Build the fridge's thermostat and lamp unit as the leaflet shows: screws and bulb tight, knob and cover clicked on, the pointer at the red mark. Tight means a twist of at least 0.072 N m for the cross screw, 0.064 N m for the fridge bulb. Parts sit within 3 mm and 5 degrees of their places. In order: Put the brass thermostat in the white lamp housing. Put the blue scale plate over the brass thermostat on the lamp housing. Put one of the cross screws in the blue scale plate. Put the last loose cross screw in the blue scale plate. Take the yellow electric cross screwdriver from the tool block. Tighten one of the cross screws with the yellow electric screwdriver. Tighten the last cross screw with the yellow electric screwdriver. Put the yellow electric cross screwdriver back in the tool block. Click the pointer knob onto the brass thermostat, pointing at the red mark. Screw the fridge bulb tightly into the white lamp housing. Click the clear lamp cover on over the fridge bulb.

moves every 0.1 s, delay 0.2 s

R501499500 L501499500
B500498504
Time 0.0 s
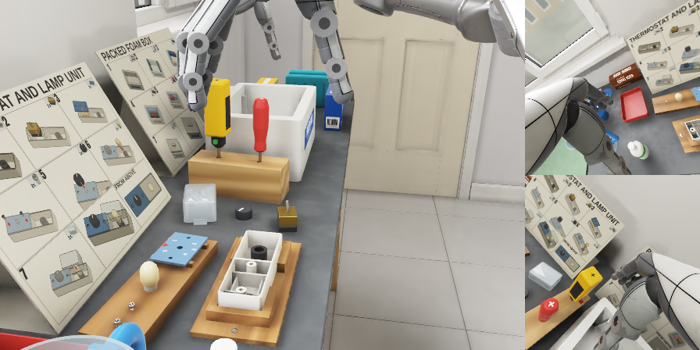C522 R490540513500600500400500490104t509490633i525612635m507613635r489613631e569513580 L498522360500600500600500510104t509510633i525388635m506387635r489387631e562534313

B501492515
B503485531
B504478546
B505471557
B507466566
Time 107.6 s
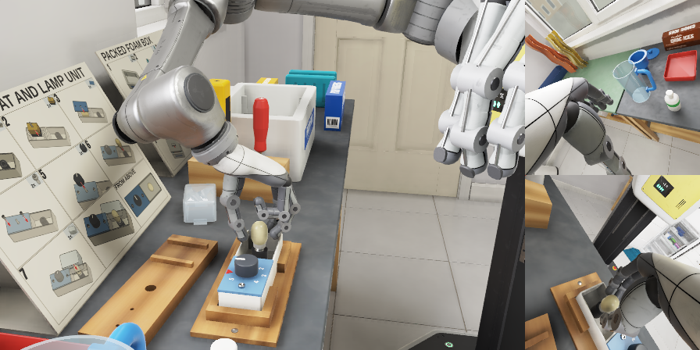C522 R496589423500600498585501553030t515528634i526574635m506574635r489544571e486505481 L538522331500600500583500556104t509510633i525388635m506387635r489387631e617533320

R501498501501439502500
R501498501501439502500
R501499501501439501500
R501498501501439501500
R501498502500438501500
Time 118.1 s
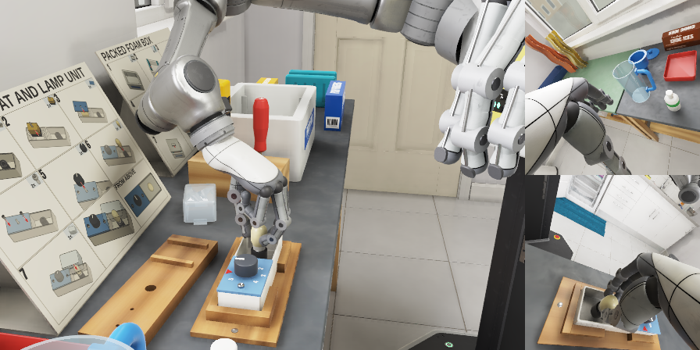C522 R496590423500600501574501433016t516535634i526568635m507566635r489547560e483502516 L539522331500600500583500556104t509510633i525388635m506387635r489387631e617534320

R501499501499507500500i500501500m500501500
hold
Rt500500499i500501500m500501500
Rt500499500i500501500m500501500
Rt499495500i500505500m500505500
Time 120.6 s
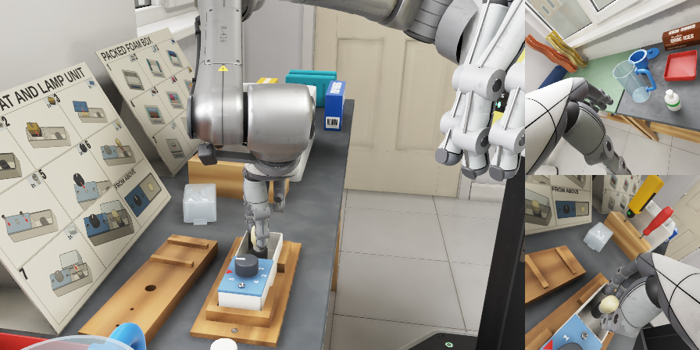C522 R496590423501600499471501596031t515527634i526574635m507574635r489543571e493495470 L539522331500600500583500556104t509510633i525388635m506387635r489387631e617534320

R500498502500439501500e501475516
R500499502500439501500
R501498502500438501500
R501498502500452500500t500502500i500496500m500497500
R501498502499475500500t501506500i500493500m500493500
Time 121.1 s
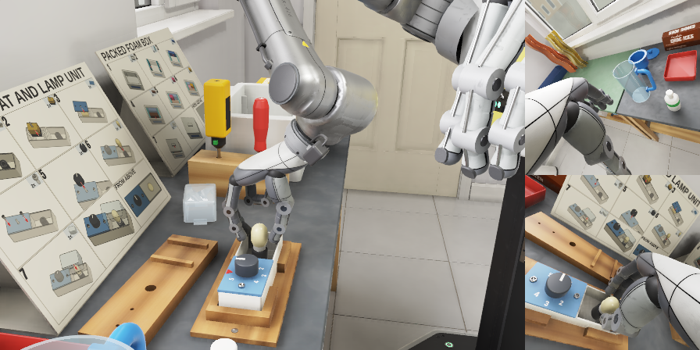C522 R496590423500600500402500518031t515527634i526574635m507574635r489543571e493483480 L539522331500600500583500556104t509510633i525388635m506387635r489387631e617533320

Rt501509500i500495500m500490500
Rt501505501i500495500m500495500
Rt500499500i500499500m499500500
Rt500508497i499495498m499496498r500500499
Rt502518494i498491497m500491496r500500497
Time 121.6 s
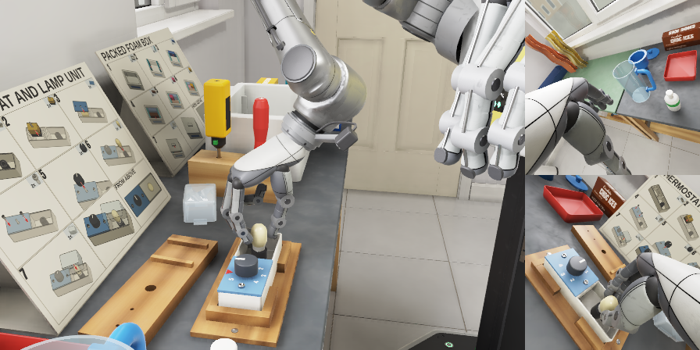C522 R496590424500600500401500485020t515532635i526568636m507567636r489543571e492482485 L539522331500600500583500556104t509510633i525388635m506387635r489387631e617533320

Rt501517494i499491497m500492496
Rt501517495m500492497r500500497
Rt501516495i499491497r500500497
Rt501516495r500500497
Rt501516495r500500497
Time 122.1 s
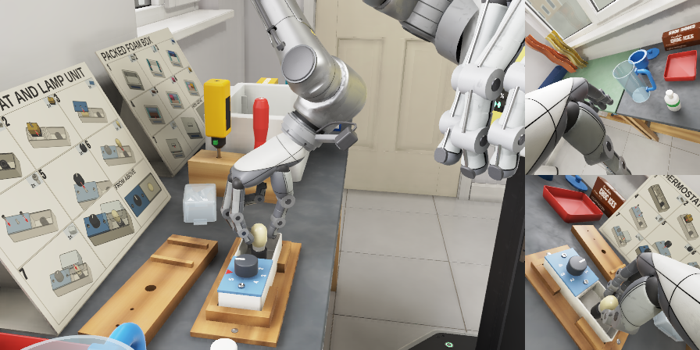C522 R496590424500600500401500485017t516533634i526567635m507566635r489543567e492482485 L539522331500600500583500556104t509510633i525388635m506387635r489387631e617533320

Rt501516495r500501497
R501499501500511500500t501516495r500501497
R500499500500532500500t501516495r500501497e505508475
R501500500500547500500t501518495r500501498
R501500500500552500500t501520493i498490497m499491496r500501499
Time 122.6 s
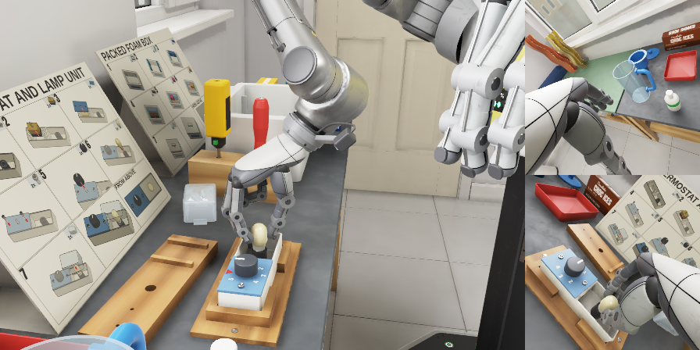C522 R496590424500600500400500505017t516533634i526567635m507566635r489544562e493483481 L539522331500600500583500556104t509510633i525388635m506387635r489387631e617533320

R501500500500554500500t502523492i498488496m499490495r500502499
R500499501500554500500t502524491m499489495
R500500501500553500500t502523491e499524486
R500500501500553499500t501523492
R500500500500554499500t501523492
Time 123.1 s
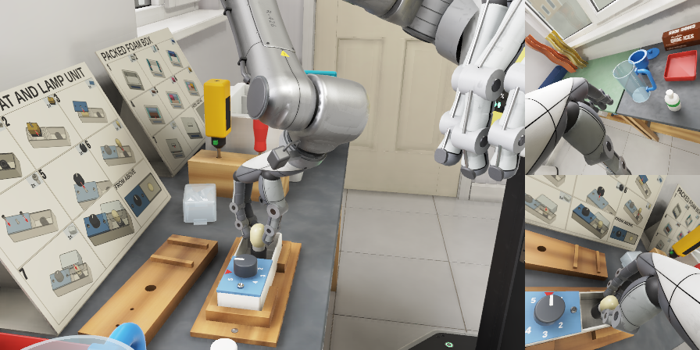C522 R496590423499600500446500584016t516534633i526567635m506566635r489547560e493493470 L538522331500600500583500556104t509510633i525388635m506387635r489387631e617533320

R500500501500554500500t501523492
R499500501500551500500t501523492e493520507
R499499501499547500500t501523492
R499499501499544500500t501523492
R500500502499543499500t501523492
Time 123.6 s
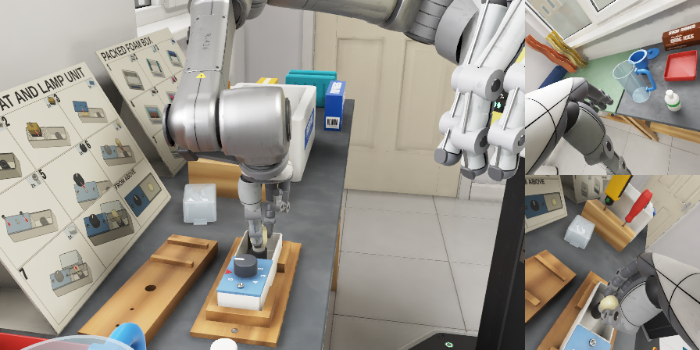C522 R496590423499600501534500594016t516534634i526567635m506566635r489547560e490503472 L539522331500600500583500556104t509510633i525388635m506387635r489387631e617534320

R500500502499542499500t501523492
R499499502499542500500t501523492i497487496
R499499502499543500500t501523492
R499499502499543500500t501523492e491504533
R499499502499543500500t500523492m501490496
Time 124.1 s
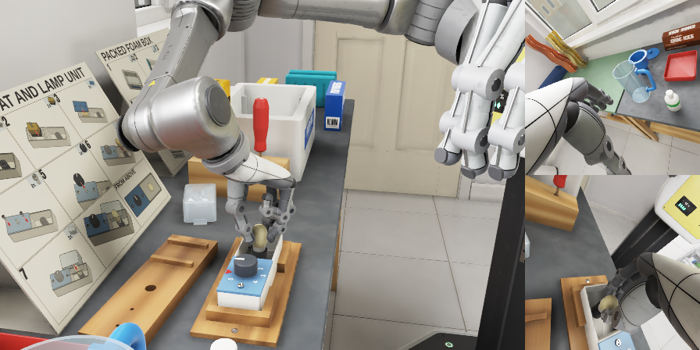C522 R496590423499600501590500545015t516534634i526567635m506565635r489547560e485509485 L539522331500600500583500556104t509510633i525388635m506387635r489387631e617534320

R499499502499544500500t500523492
R500499501498544500500t500523492i498489496m500488495
R500499500498543500500t500522491
R499499500498543500500t500523492i498491497m499486494
R499500500499544500500t500523492m499485494e501491535
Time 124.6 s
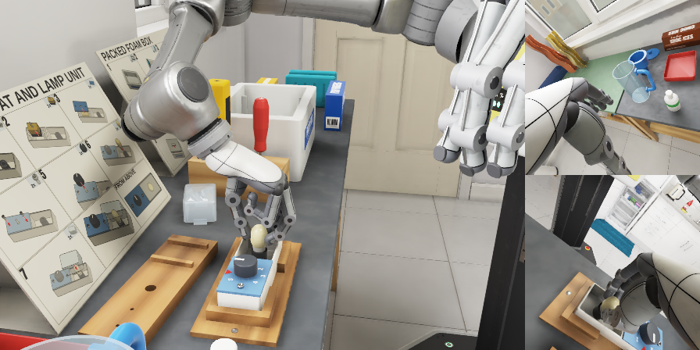C522 R496590424499600501596501471015t516534634i526563634m507568636r489547560e482508505 L538522331500600500583500556104t509510633i525388635m506387635r489387631e617534320

R500499500499544500500t500522492
R499499499498544500500t500523492m499482493
R497499498498535501500t500512497i499498500m499490497
R496499497499518501500t500499500i501503501m499499500
Rt500499500i501504501m499500500
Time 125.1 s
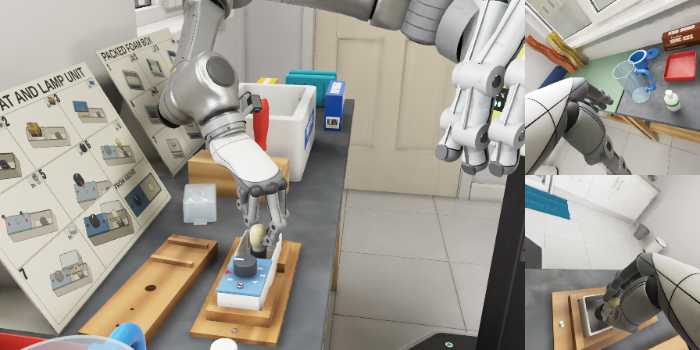C522 R497590424500600500552500415012t516536633i525558633m508570636r489547560e484501520 L539521331500600500583500556104t509510633i525388635m506387635r489387631e617534320

Rt500500499i501503500
R498500500499501501500t500500499i500502500m500501500
Ri499501500m500502500
Rt499497500i499505500m500505500r500500501
Rt499492500i500512500m500507499r500498505
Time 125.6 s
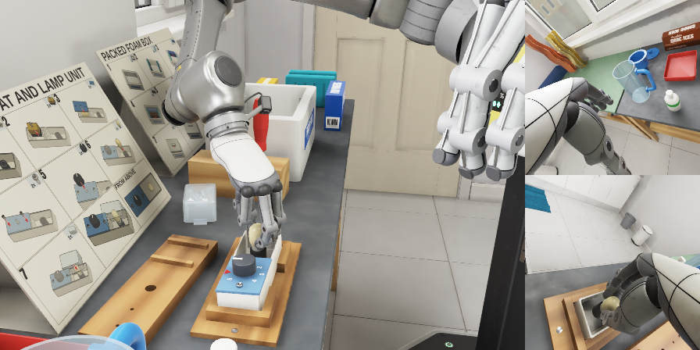C522 R496590424500600500547500412020t516532633i527565635m507571636r489547560e484500520 L538522331500600500583500556104t509510633i525388635m506387635r489387631e617534320

Rt498490501i500514500r500497507
Rt499495500i499509500r500497507
Rt500499501i499502501r500499505
Rr500500504
R501496500500495500500i500498500
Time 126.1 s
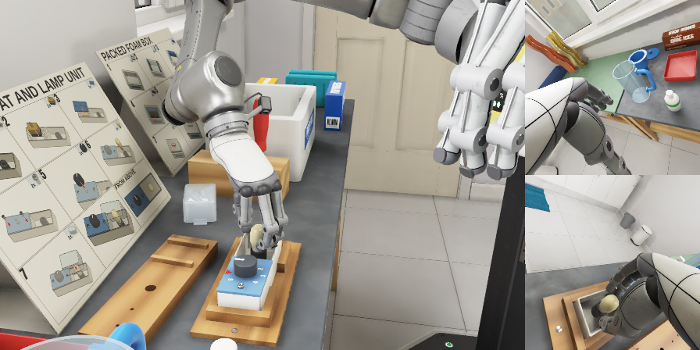C522 R495590424500600500548500412039t514523634i526579635m507578635r489543569e484500520 L538522331500600500583500556104t509510633i525388635m506387635r489387631e617533320

R501492500500488500500
R501488500500478500500
R501485500500467500500
R501483500500458500500
R501484500501453500500
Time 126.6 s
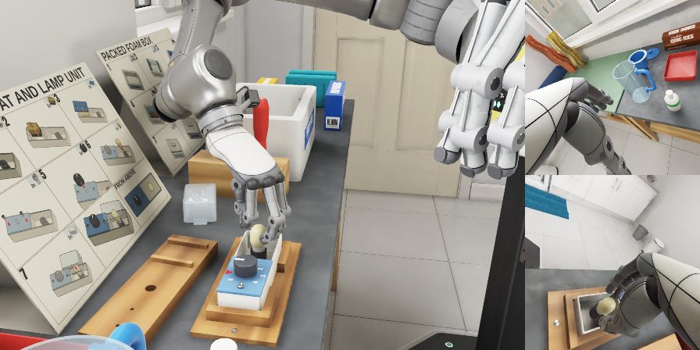C522 R496586424499600499571500430037t514524635i526577635m507578635r489544571e483502517 L538522331500600500583500556104t509510633i525388635m506387635r489387631e617533320

R501487499501455500500e500502456
R501490499501460500500
R501493500501471500500
R502497501501486500500
R501499501
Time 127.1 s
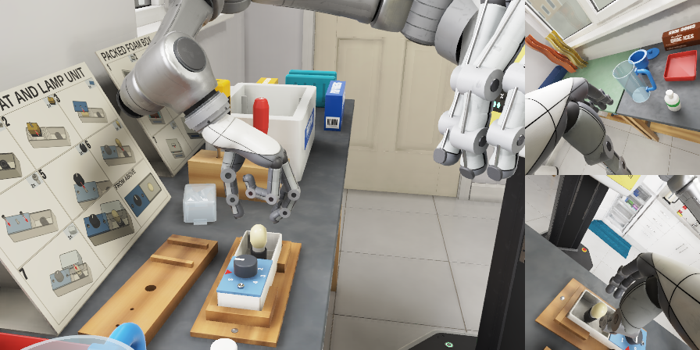C522 R495580423500600499600500494037t514524635i526577635m507578635r489544571e483503501 L538522331500600500583500556104t509510633i525388635m506387635r489387631e617533320

hold
hold
R499499504500494500500t500497499i500503500m500503500
R497499507500487500500t499494499i500507500m500506500
R495498511500479500500t499491500i500509500m500509500
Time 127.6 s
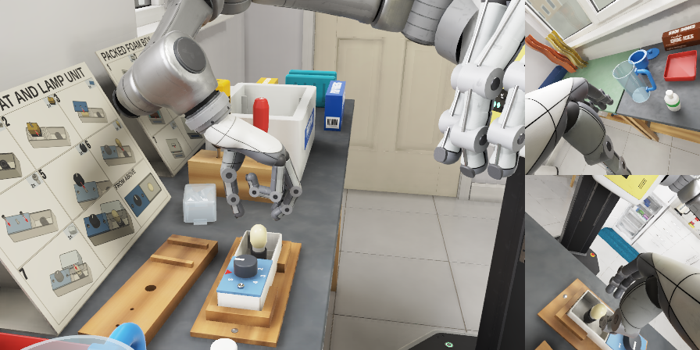C522 R495580424500600500600500500039t514523634i526578635m507578635r489544571e483503499 L539522331500600500583500556104t509510633i525388635m506387635r489387631e617533320

R493497514501473501500t498489500i500510500m500510500
R492497516501469501500t498489500i500511500m500511500
R491497517501467500500
R491497517501467500500i500504500
R491497517501467501500e504491487
